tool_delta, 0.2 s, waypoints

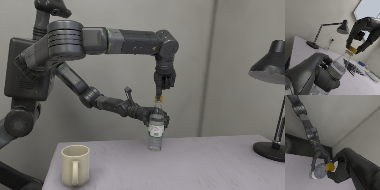R 76 185 887, 0 100 0, 18 0 98, 14, tips 15 27 124, 15 67 125, 7 45 63, -10 43 56, -22 42 51. L 74 296 895, 16 20 -97, -97 21 -12, 51, tips 16 -13 124, 21 -81 125, 5 -77 125, -12 -74 121, -27 -75 109. Camera 407, 1 21 98, 100 -6 0

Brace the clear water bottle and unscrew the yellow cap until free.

R499500498501500486486t501519495i503482494m500500500r500501500l501499501 L497500501500500500485t499466492i499519497m499513497r501502500l500500500
